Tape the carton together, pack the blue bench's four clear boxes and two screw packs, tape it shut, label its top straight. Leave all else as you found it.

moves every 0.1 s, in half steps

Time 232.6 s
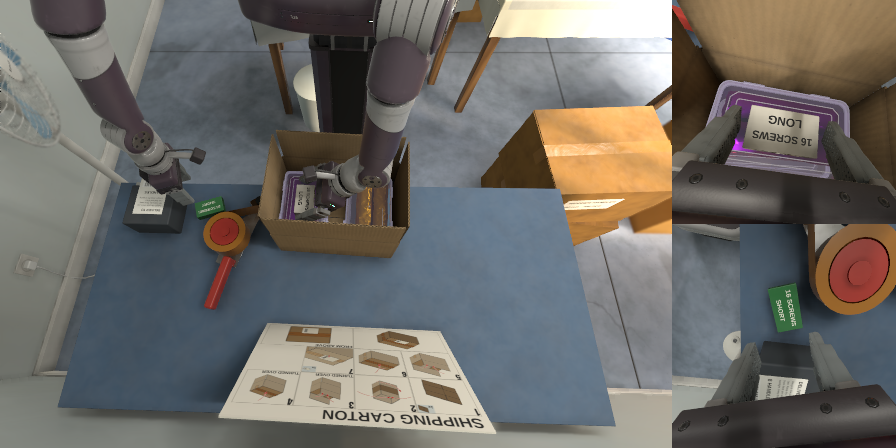C570 R404679338500600500529500404056e419557361 L473677331429571504506500600092e523570346

R504496501
L501498503
R504504501500498500500 L501492503
R509534499 L501462503
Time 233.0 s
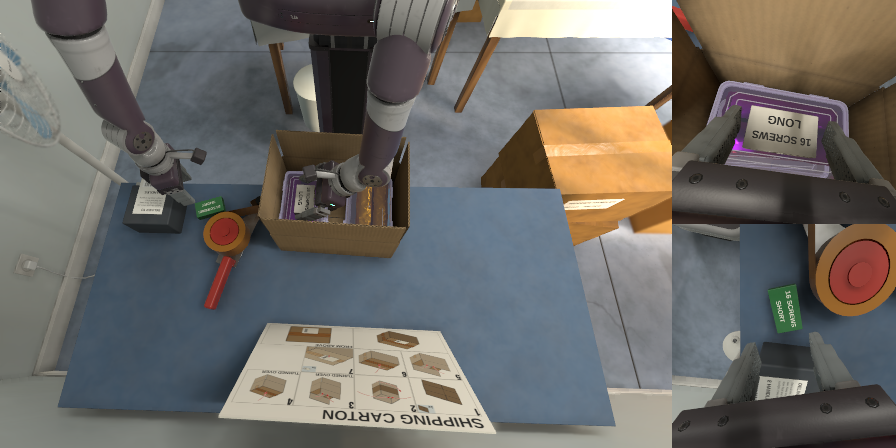C570 R404680338500600500529500404056e419557361 L473676331429571504506500600092e523570346

R517566495500498500500 L502428501
R517572495 L502412501
R511562498 L501410503
R506552500 L501410503
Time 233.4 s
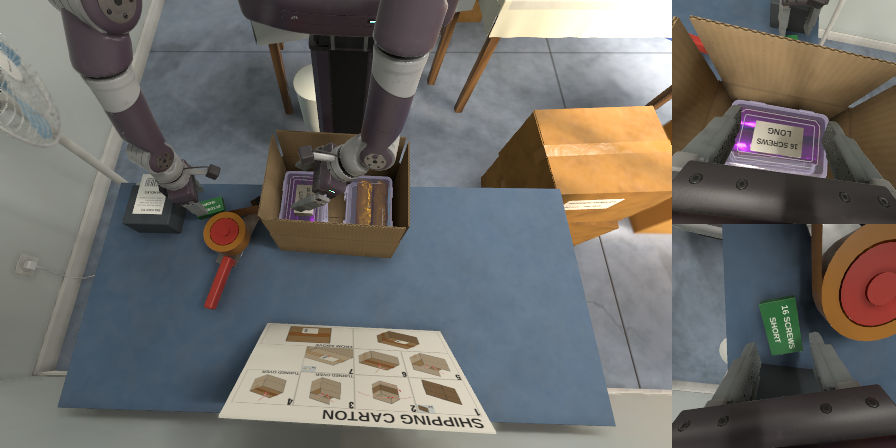C570 R407695337500600500530500405056e419570358 L473658331430571504506500600092e524554348

R506546502 L501410503
R504542501 L501410503
R502538501 L500416500
R500522500 L499448502
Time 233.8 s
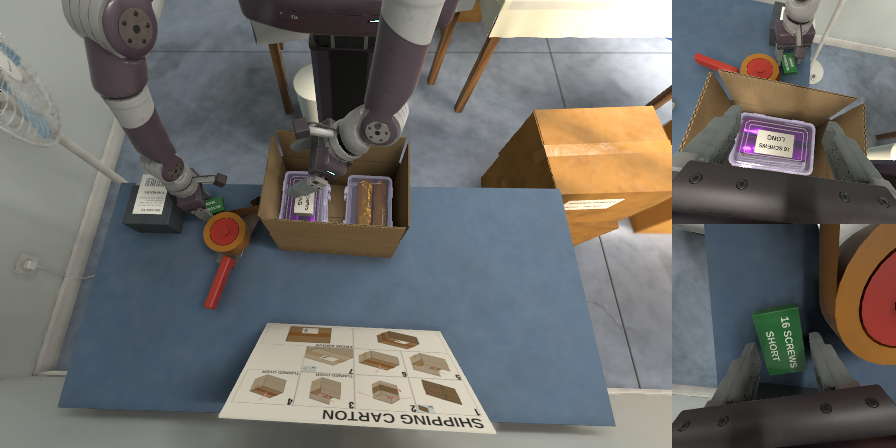C570 R407704337500600500530500405056e419580357 L473641331430571504506500600092e526538354

L501480503
hold
R503498503500498500496
hold
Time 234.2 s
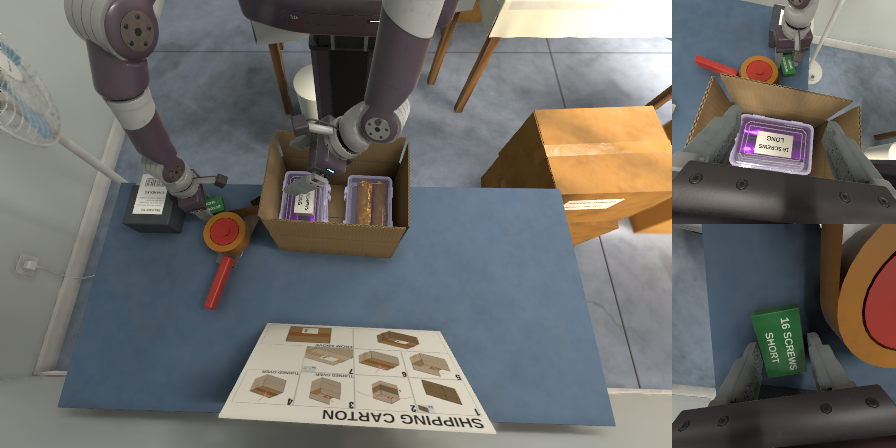C570 R407705337500600500530500405052e419581357 L473640331430571505506500600092e526536355

R501498503500500500496
hold
R502496501500500500496
hold
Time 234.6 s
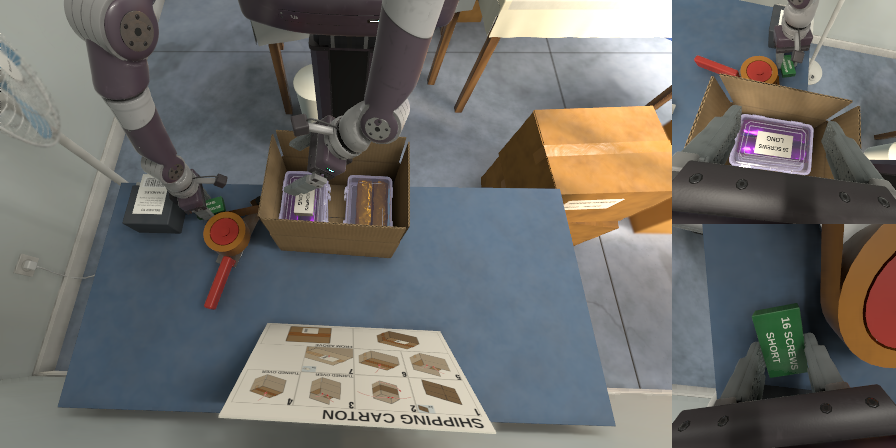C570 R407705337500600500531500405045e419581358 L473640331430571505506500600092e526536355

R502498501499500502496
R501498503
R501492503
R501464503
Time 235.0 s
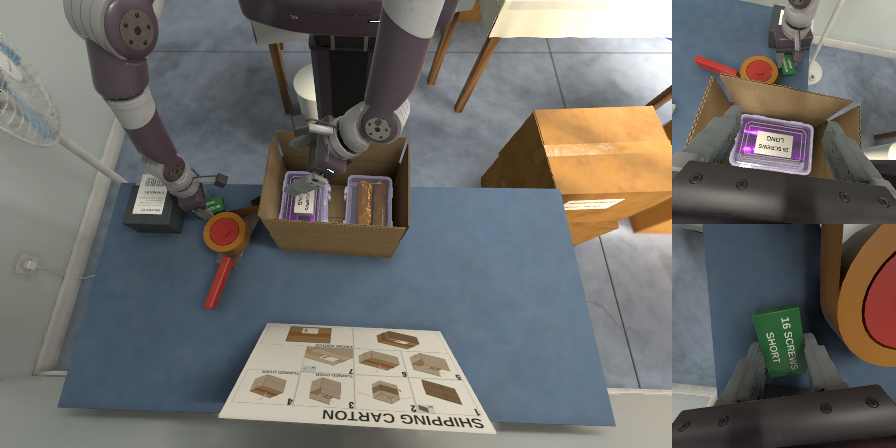C570 R407704337500600500530500405044e419581357 L473640331430571505506500600092e526536355

R503432503
R503416503
R503420503501500498506
R501450503
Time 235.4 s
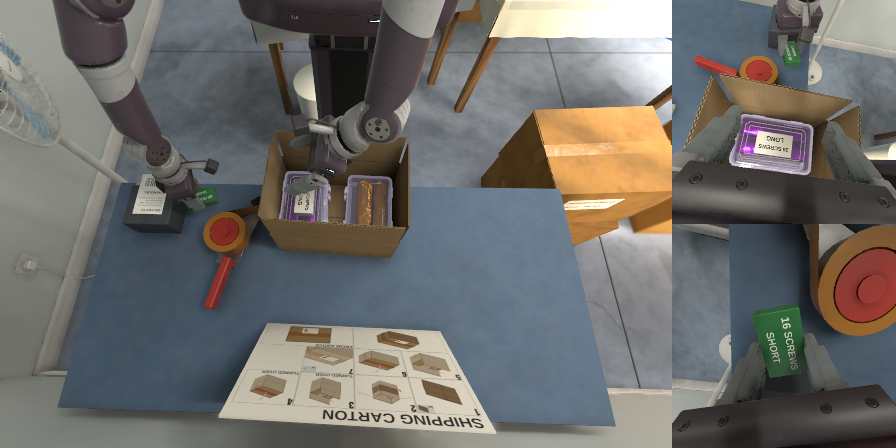C570 R407689337500600499531500405044e420566359 L473640331430571505507500600092e526536355

hold
R502496501
hold
hold
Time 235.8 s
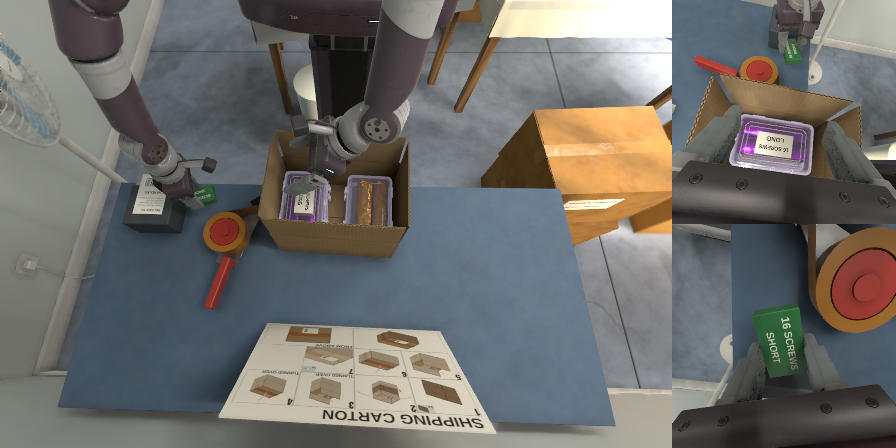C570 R407687337500600500530500405044e420564359 L473640331430571505507500600092e526536355

hold
R531454490500476500500 L546478531489526490500
R560412479500452500500 L592460558478554478500
R575390473499444502500 L620450563472564471500
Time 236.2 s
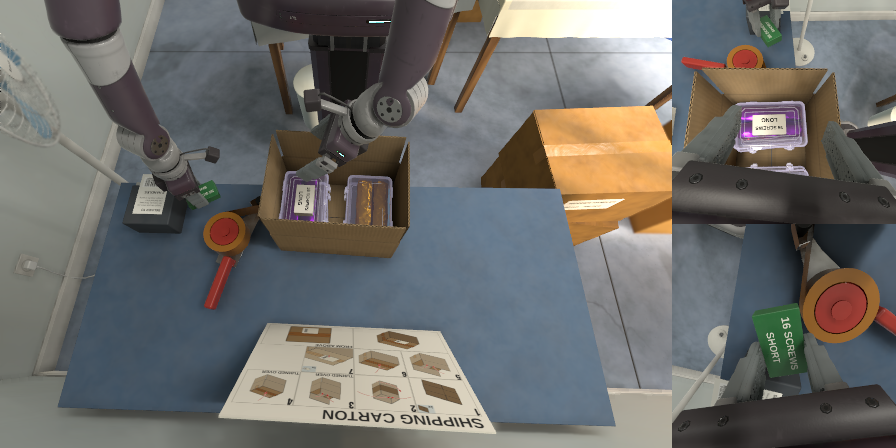C570 R413678334500600500546500411044e425555358 L482636337437577511525506597092e530529358

R576390471497444501500 L625452554471564469500
R573392468495444502500 L625460542471562467500
R569396465492444504500 L624470533474558465500
R568396462490444503500 L627478530477556462500
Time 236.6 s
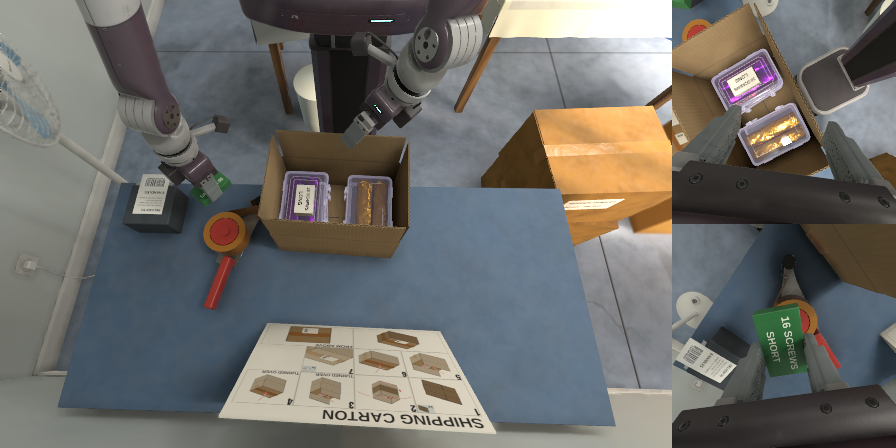C570 R428656327498600495578499437044e438537362 L509628346462591515566515574092e540515369

R569398460488444504500 L630486528482554462500
R572406464488446504500 L633494532486554461500
R573414466488446504500 L629500532488554462500
R574424469490448505500 L597502506478552473500
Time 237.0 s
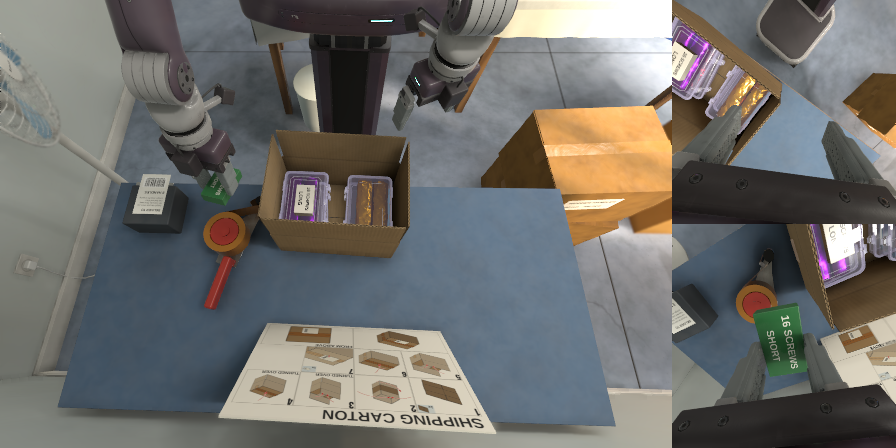C570 R444634318498599484597498478044e449523369 L539627352495599510593501537092e545508377

R576434471490448505500 L562500481467548486500
R576446476490448505500 L530500481477530494500
R581454481492448506500 L511498493
R595466489495440507500
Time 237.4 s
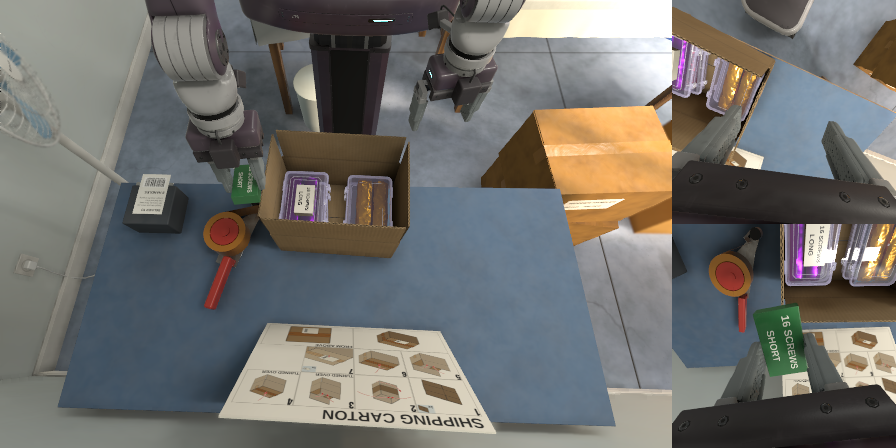C570 R459624313500598479599502511044e457518374 L545627348499600497598501520092e548507380

R607478497499432508500
R613496510505426510500
R615514521509424510500
R614534531512424508500
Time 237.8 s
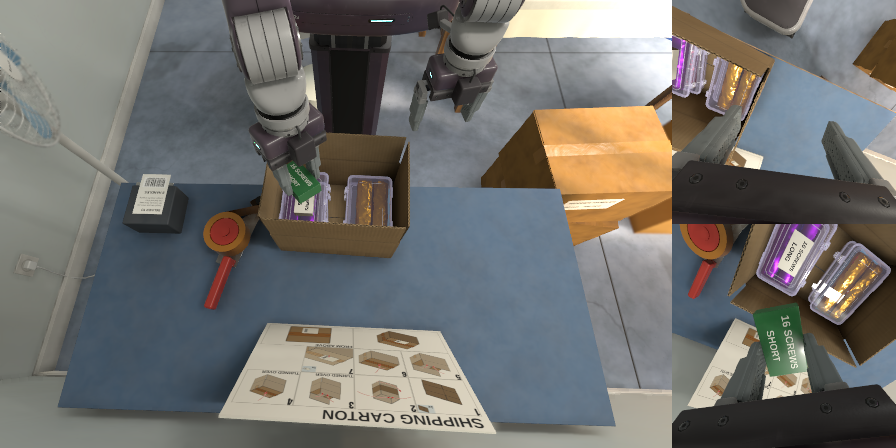C570 R485624315504599484576508565044e468519373 L545627348500600497598501520092e548507380

R611546541514422509500
R608552548514422509500
R606554554512424508500
R595558554510430508500
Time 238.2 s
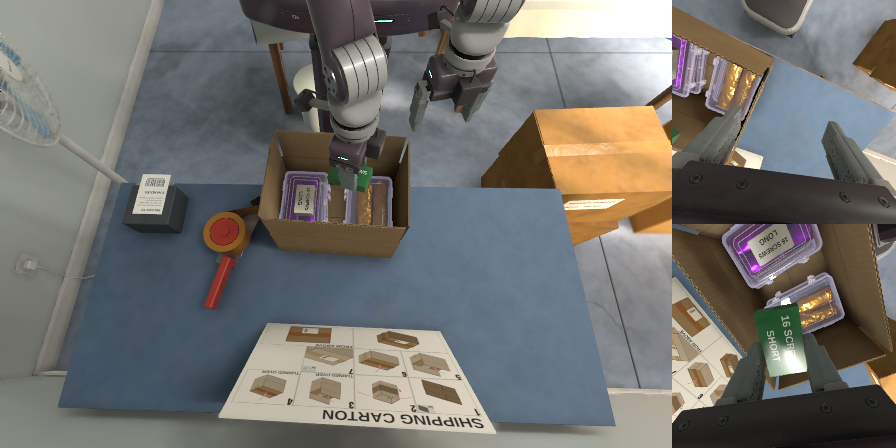C570 R507636324501600496529504596044e482527370 L545627348500600497598501520092e548507380

R580566549509440505500
R547582529506464502500
R518598510502484501500
R501608503
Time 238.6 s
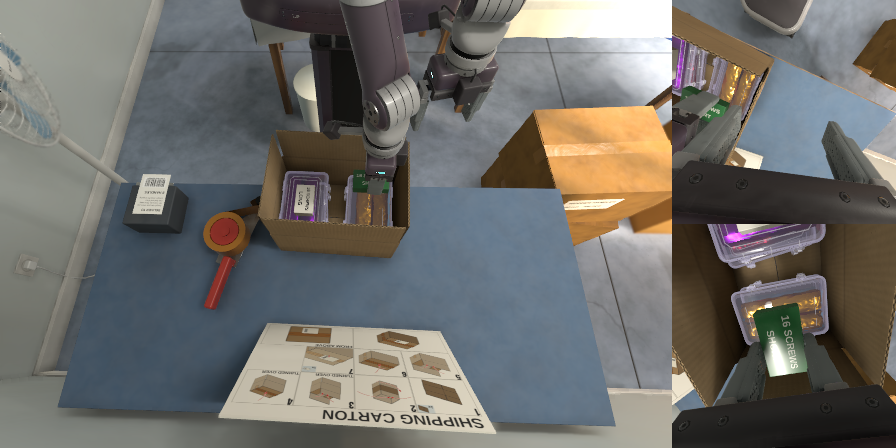C570 R516652329499600500506500600044e492540366 L546627348500600497598501520092e548507380

R497608501
R499602502
R499592502
R499570504
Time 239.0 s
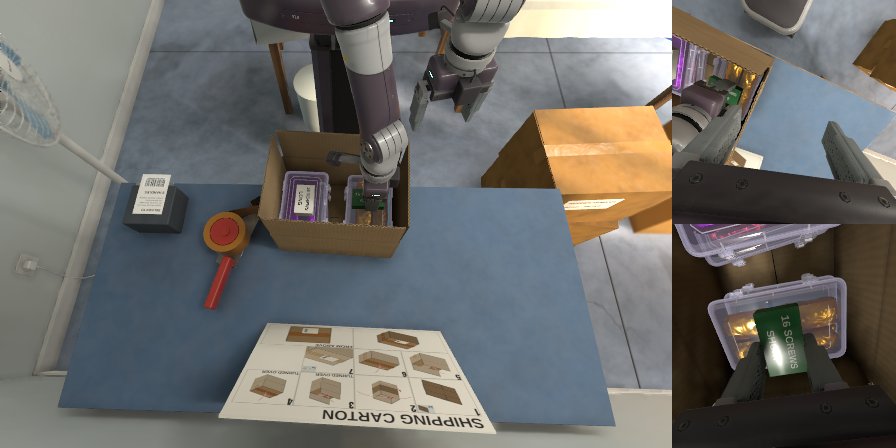C570 R516676329499600500506500600044e496557361 L545627348500600497598501520092e548507380

R497548503
R497524501
R497506501500500500518
hold
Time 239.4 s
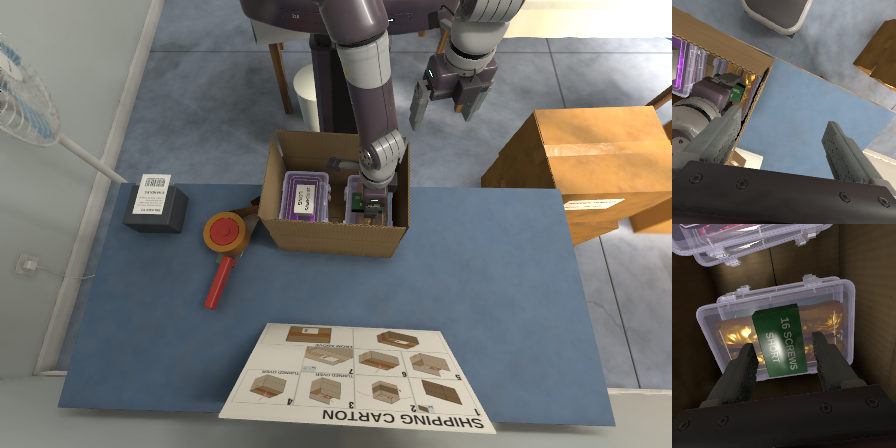C570 R516680330499600500506500600062e496562360 L545627349500600497598501520092e548507380

hold
hold
hold
hold
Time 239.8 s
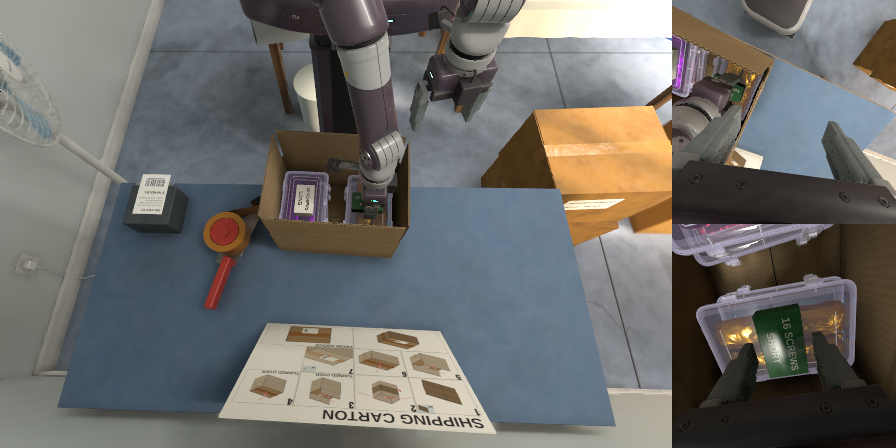C570 R516680329499600500506500600062e496563360 L545627348500600497598501520092e548507380

R499496502
hold
hold
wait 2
R497498503
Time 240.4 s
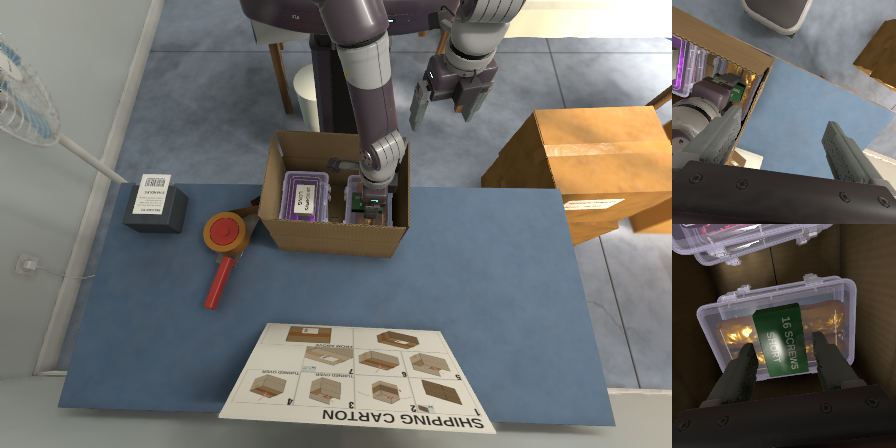C570 R516680329499600500506500600062e496562360 L545627348500600497598501520092e548507380

R495498502 L495498502
hold
hold
hold
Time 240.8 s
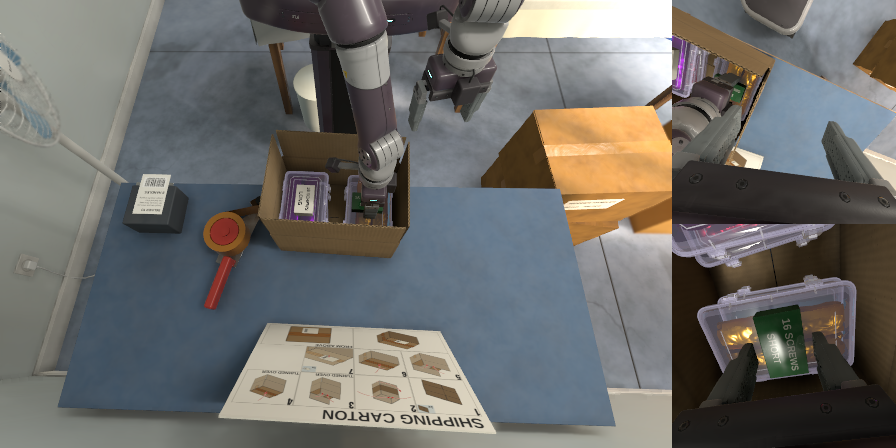C570 R516680329499600500506500600062e496562360 L545627348500600497598501520092e548507380

R497454503
R497408503
R499388504
R498390506
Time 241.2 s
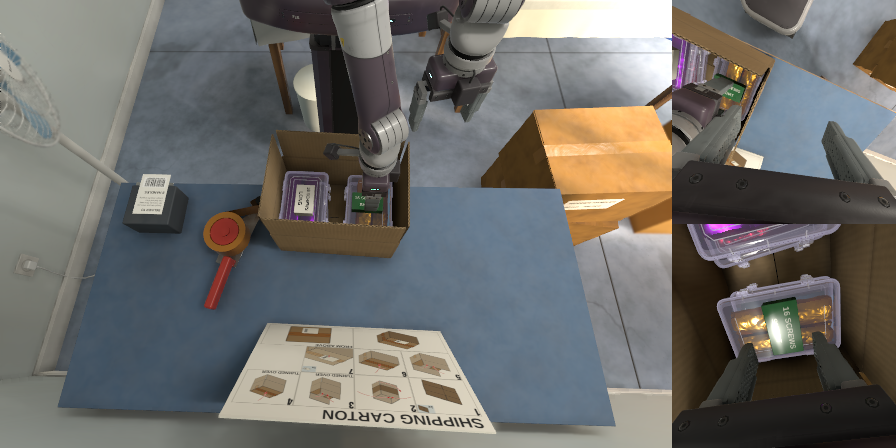C570 R516668329500600499506501600062e494549363 L545627348500600497598501520092e548507380

R495392502
R486400497503500499496
R452426485503500497500 L497500501
R416456473504500495496 L492502499500502500500
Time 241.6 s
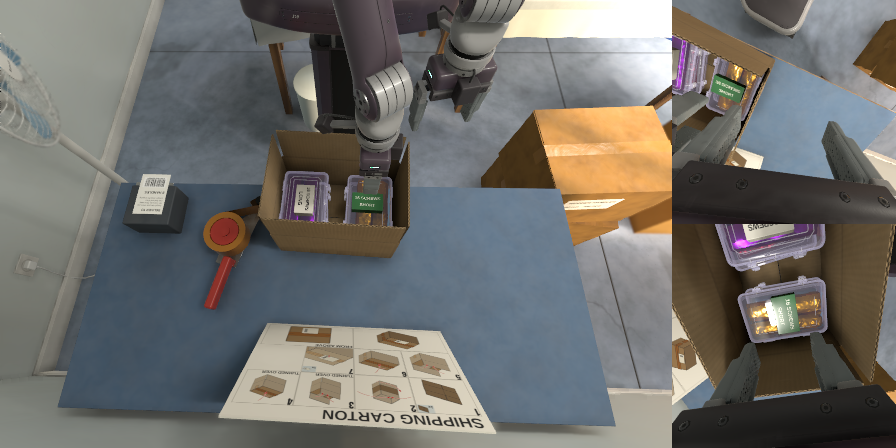C570 R512645328501600500506500600058e488534367 L545627348499600497598501520092e548507380

R390476468504500495500 L458518487503516499500
R378484468504500495496 L422536475504530499500
R371488474502500494500 L405544469503534499500
R369488482500500494496 L409542475502532501500
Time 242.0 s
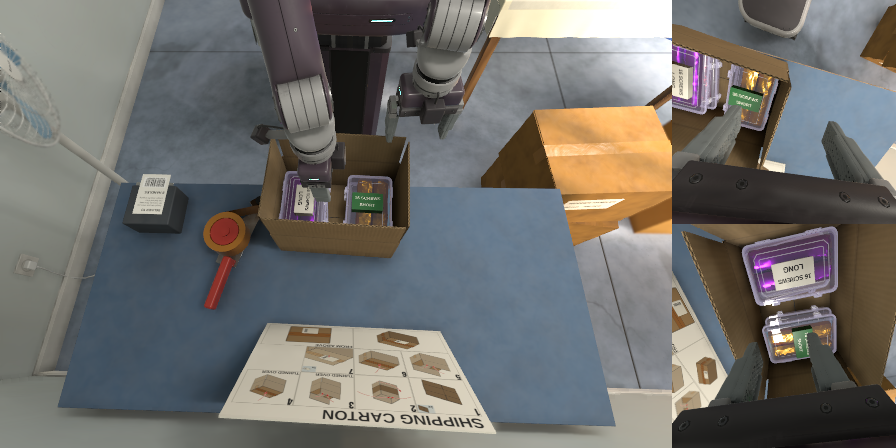C570 R487641321506600503506497600052e472530364 L532634344500600500600500503092e539513371

R369484493498500493500 L441526488500520500500
R372484504496502492496
R373484511496502494500
R383486514495500496496
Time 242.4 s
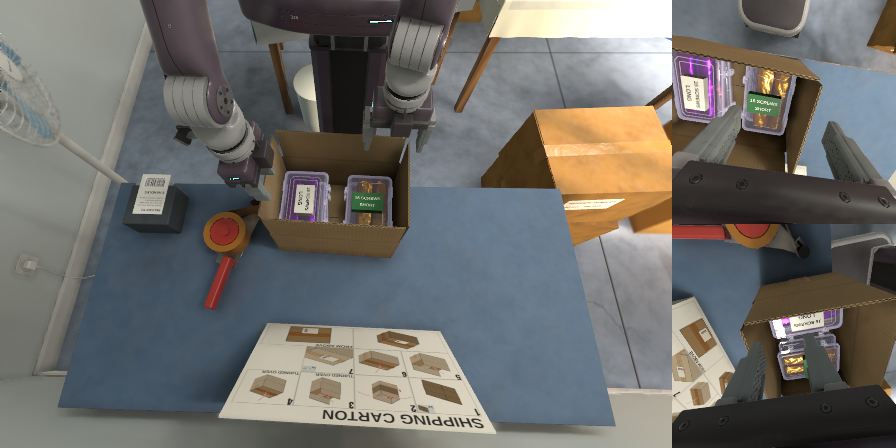C570 R460638321513599500506499600044e454527365 L524637342501600500600499494092e534516369

R426492510 L501500503499500502500
R473498505498500499496 L500500500
R496498501
R502498501499500502496
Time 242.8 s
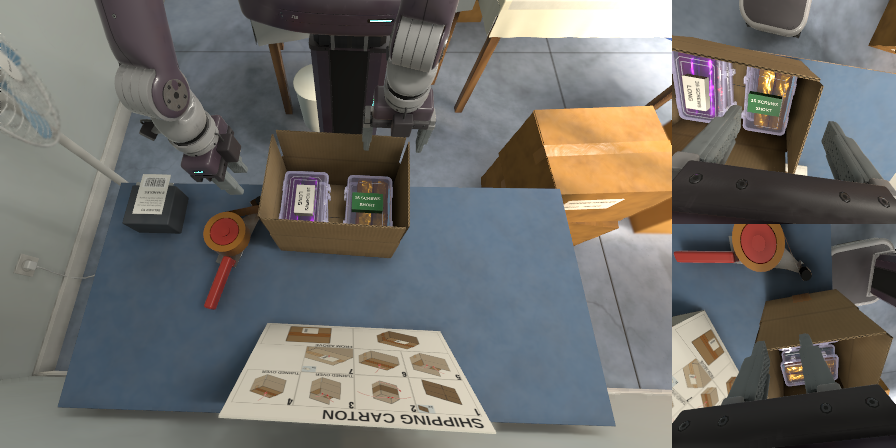C570 R450638322515599499506500600036e448526367 L524637342500600500600500494092e534516368

hold
R501498503500500500496
hold
R499498502500500500496
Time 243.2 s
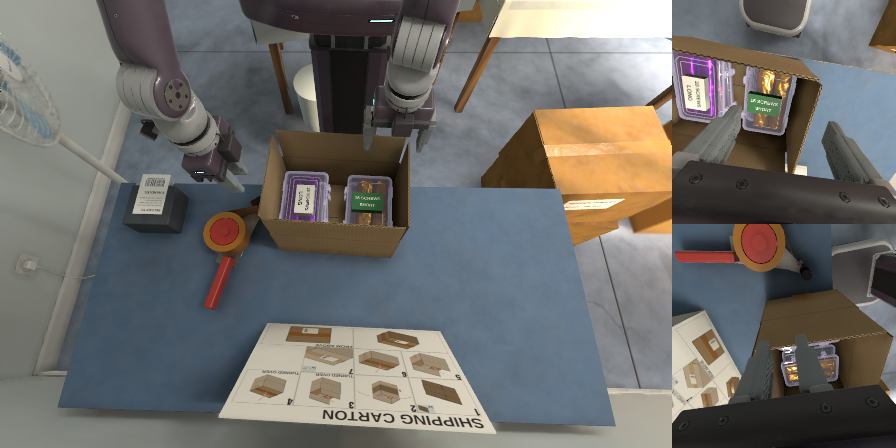C570 R451637322514599499506500600028e448526366 L524637342500600500600500494092e534516368

hold
R501498503500500500496
R503498503 L504498501
R503498503500500500496
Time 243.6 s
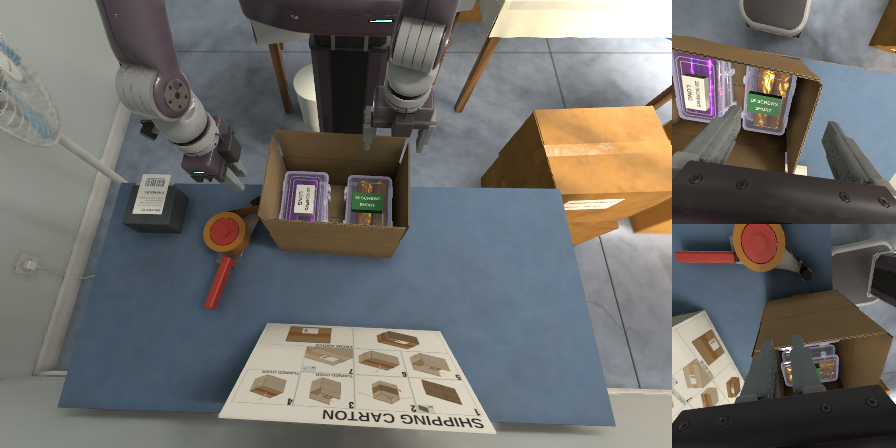C570 R451637322514599499506500600020e448526366 L525637342500600500600500494092e534516368

R504498501
R502498501500500500496
hold
R501498503499500502497
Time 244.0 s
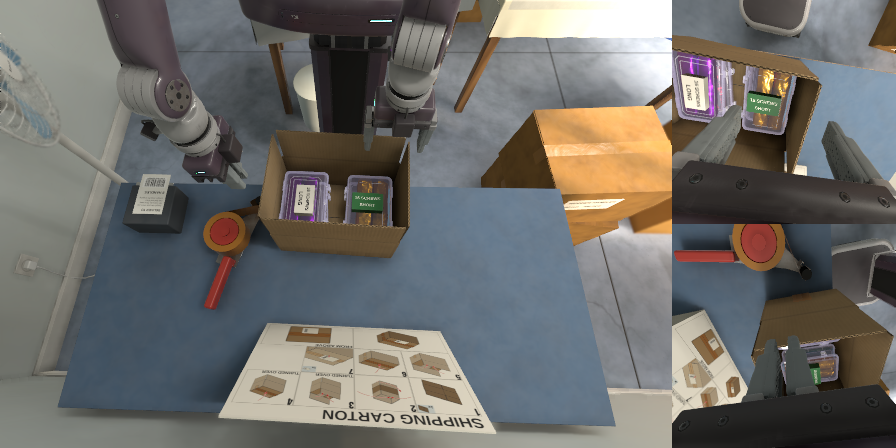C570 R451637322514599499506500600012e449526366 L525637342500600500600500494092e534516368

hold
R501498503500500500497
hold
R499510502 L502506501e497502484
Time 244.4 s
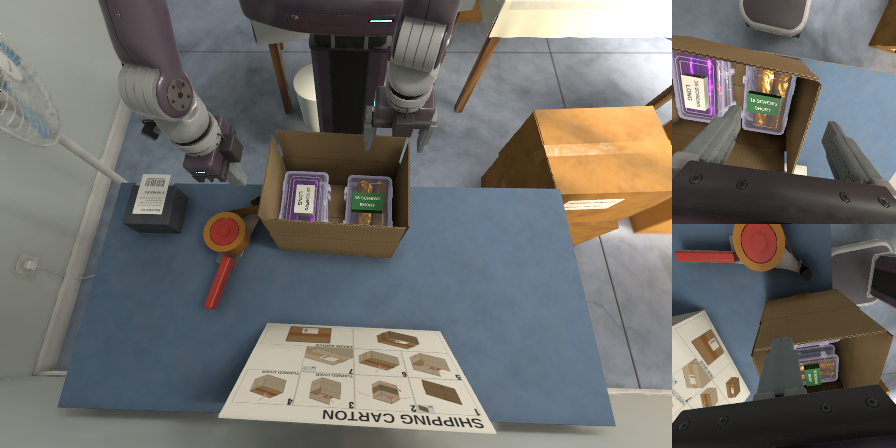C570 R451637322514599499506500600000e449526366 L525637342500600500600500494092e534516368

R502536501500502500500 L502524501
R505558498 L503540499
R507568498 L503546497
R507564498 L499542497500502500500
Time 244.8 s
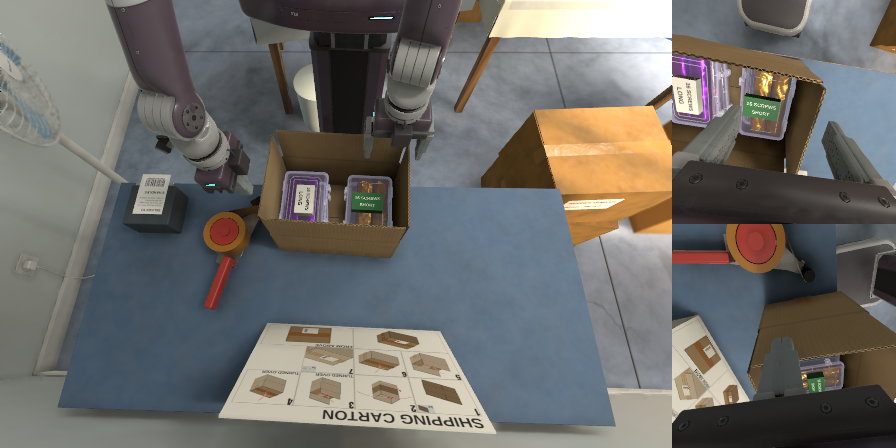C570 R452646321514599499507500600000e448533361 L525643341500600500600500494092e533521362

R511560500 L491536501
R523548502 L478526503
R544526501 L460514505
R558512497 L447508507
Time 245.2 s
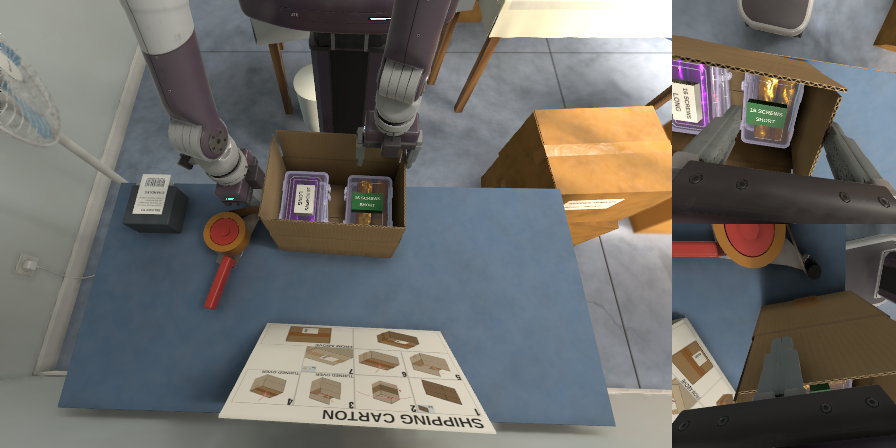C570 R455658321514599499507500600000e451541356 L522651341500600500600500493092e528527359

R559516500500502500500 L439514506
R553524499 L435524505
R545534499 L435536503
R537540498 L442544503
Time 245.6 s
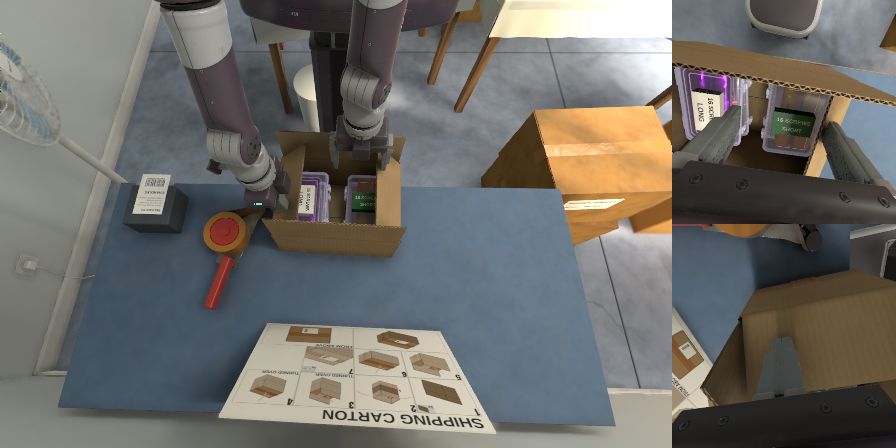C570 R468664320513599499508500600000e459545354 L507656342501600500600499493093e518533360

R526544498 L450552504
R517542500 L456558504
R508536501 L469564504
R503508499 L482558504
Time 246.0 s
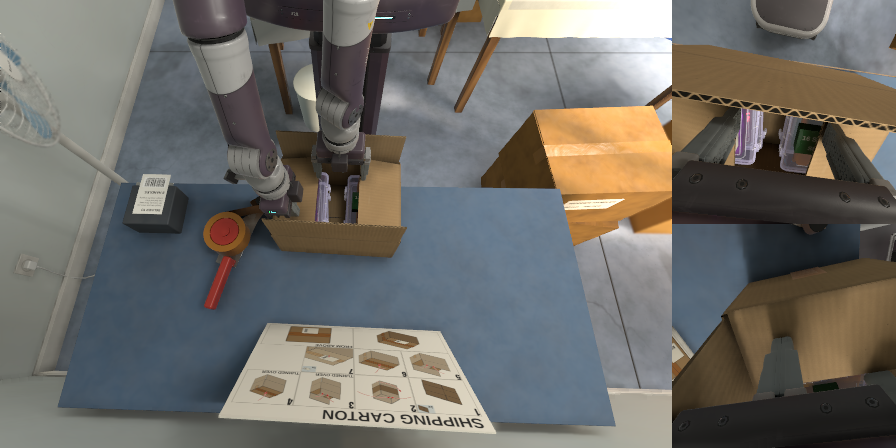C570 R472672320514599499508500600000e461552352 L498669342501600500600499493092e509545358

R499456496 L492532504
R498412493
R498394495
R500398487
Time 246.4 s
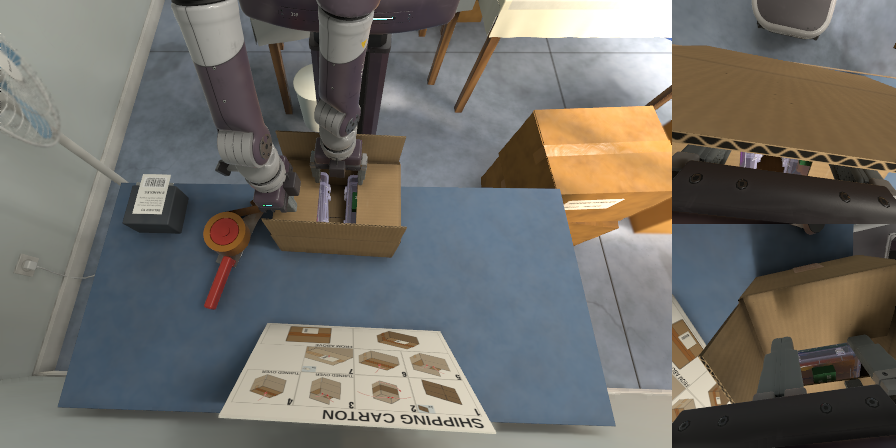C570 R472658318514599499508500600000e461541356 L497673342501600500600499493092e508548357

R507410468
R516430448
R525458428
R528494427
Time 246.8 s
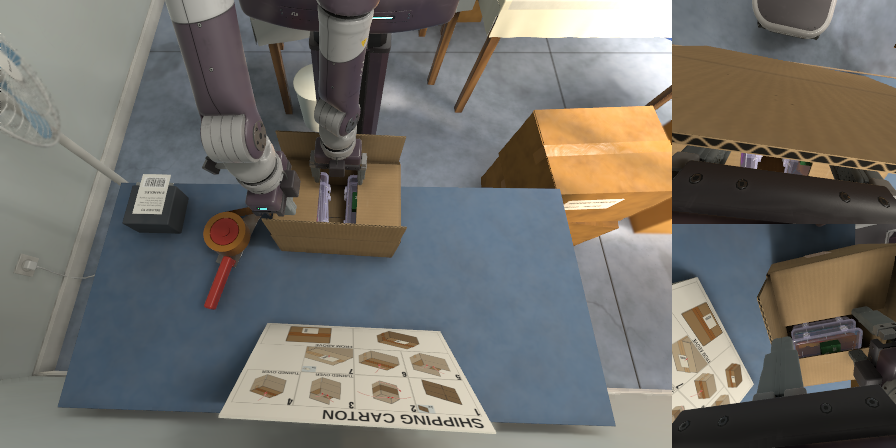C570 R474644310513599499508500600000e462536356 L497673343501600500600499493092e508548357

R519538452
R510558489
R507542530
R505520559
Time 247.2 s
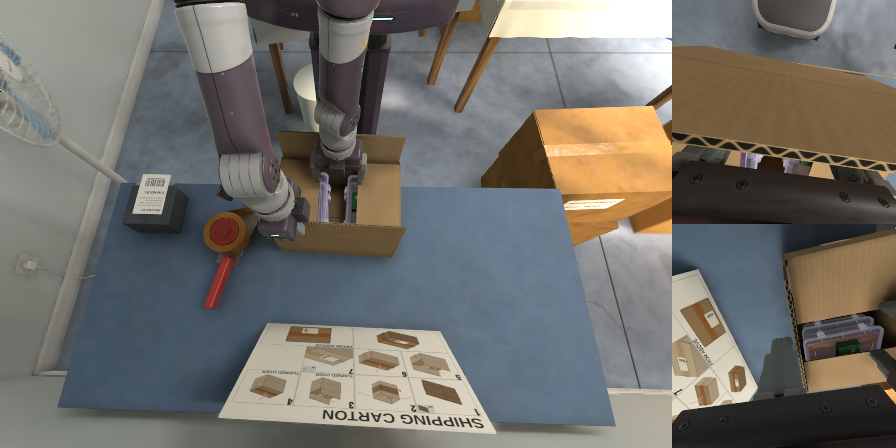C570 R478652302513599500507499600000e464544352 L497673343501600500600500493092e508548357

R505516572
R504530567
R504550550
R502564526
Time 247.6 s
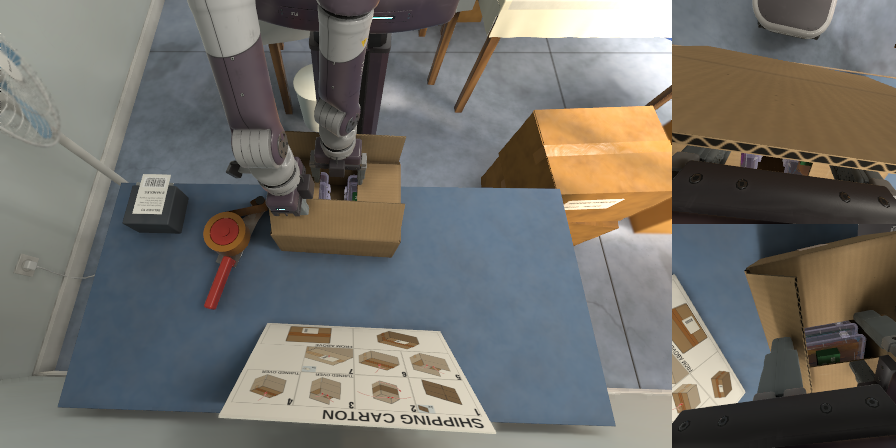C570 R479656314513599498508501600000e465542355 L497673343500600500600500493092e508548357

R498570499
R498568480
R497564478
R498550482 L501484503
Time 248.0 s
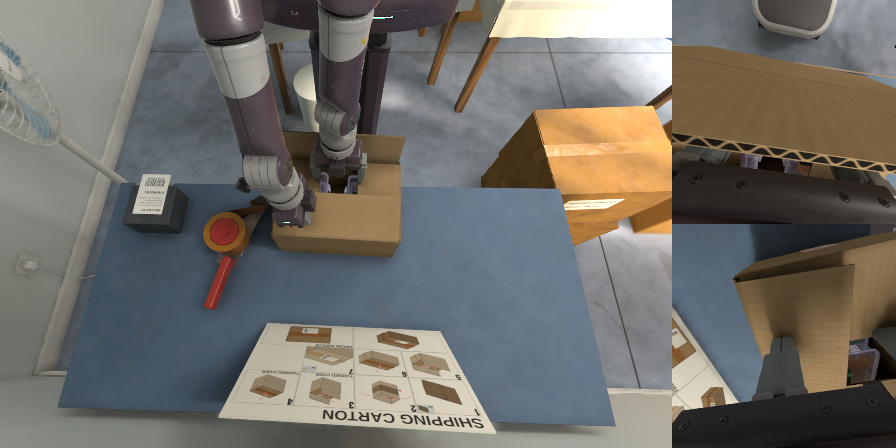C570 R479670314513599500508499600000e466554350 L497673343500600500600500493092e508548357

R498530487 L504440501
L508402503
L509388503
L514394513
